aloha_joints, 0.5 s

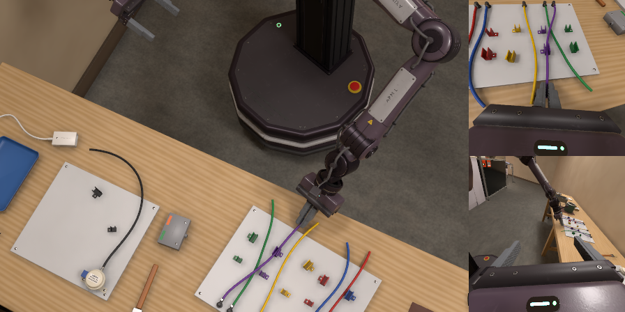R joints 73 58 -74 105 -42 46 -147, 459 -39 1075, -17 93 -32, 89 28 36, 110. L joints 73 86 -108 91 -13 -5 -87, 534 518 824, 67 1 -74, 1 -100 0, 5. Torso joints 716. Base. Camera 968 934 2743, -21 -32 -92, -71 70 -8
[1.272, 1.501, -1.882, 1.583, -0.221, -0.082, -1.526, 0.04, 1.278, 1.014, -1.286, 1.832, -0.730, 0.798, -2.557, 1.00, 0.716, 0.000, 0.000, 0.000]

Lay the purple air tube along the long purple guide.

[1.272, 1.500, -1.882, 1.581, -0.223, -0.080, -1.525, 0.14, 1.278, 1.014, -1.286, 1.832, -0.730, 0.797, -2.557, 1.00, 0.716, 0.000, 0.000, 0.000]
